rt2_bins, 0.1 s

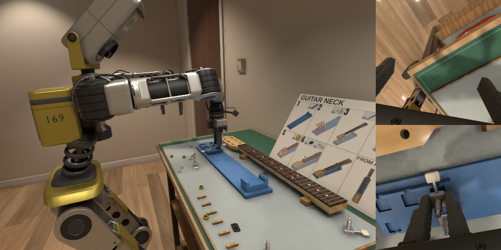R 518 -8 65, 0 0 -100, -13 -99 0, 19. L 437 348 164, 0 0 -100, 60 -80 0, 110. Base. Camera 42 -797 402, 38 89 -26, 91 -41 -8

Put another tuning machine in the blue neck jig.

0 128 127 124 128 128 128 255 128 128 128 128 128 128 0 128 128 128
